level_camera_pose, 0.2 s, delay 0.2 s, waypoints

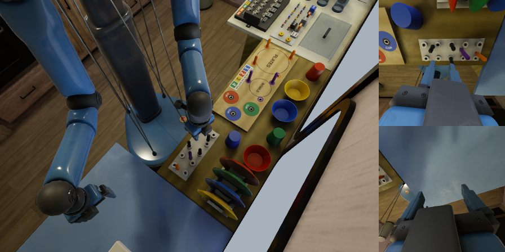R -312 728 52, 0 100 0, -75 0 -66, 94. L 13 778 312, 1 100 0, -74 1 -67, 34. Base. Camera 1671, -3 91 40, 100 3 0
R422682263500600500425500434094 L503694328501600500426501433034 B500500500

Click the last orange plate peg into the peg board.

L488697309500600500425500434034
